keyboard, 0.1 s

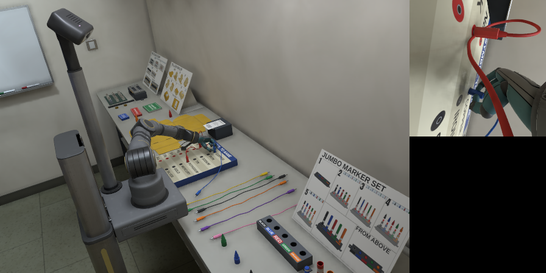R -76 929 1668, 61 64 -46, 61 -1 79, 2, tips 13 29 90, 15 48 92, 5 38 53. Base. Camera 981, -6 45 89, 99 14 0

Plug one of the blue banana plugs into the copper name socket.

> r2 x2 thumb -3 -8 5 index -2 8 6
